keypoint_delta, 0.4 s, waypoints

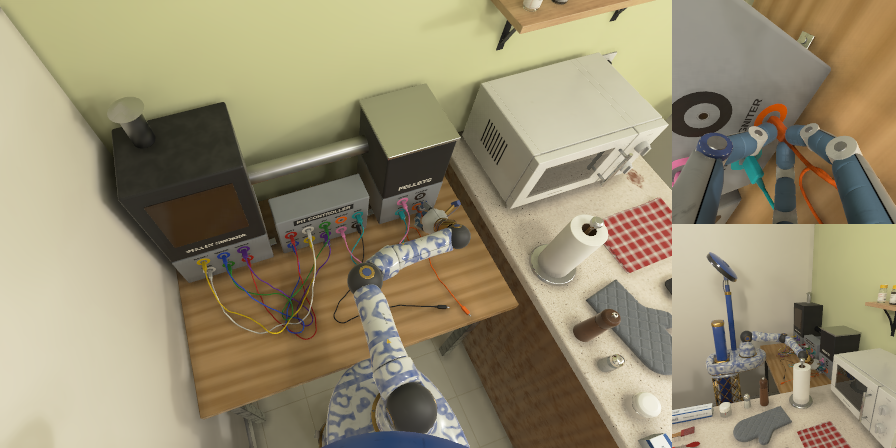R 282 1276 763, -25 66 71, 21 76 -62, 8, tips 0 -16 147, 9 5 147, -7 6 146. Base. Camera 1335, -1 87 49, 100 1 0

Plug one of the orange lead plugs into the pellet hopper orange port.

R498501504499501499497494505t500499499i506504499m491503500 B500500500
